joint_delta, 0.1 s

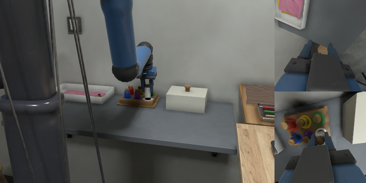R joints 8 10 89 0 -84 2, 552 -285 888, 26 -4 -97, -17 -99 0, 31. L joints 11 -2 116 4 -103 -100, 452 272 952, 20 -3 -98, -98 -1 -20, 56. Torso joints 775. Base. Camera -855 -387 1360, 94 11 -33, 11 -99 -1

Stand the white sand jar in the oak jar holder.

R500499496500505500490 L500500499500500500500 B500500500
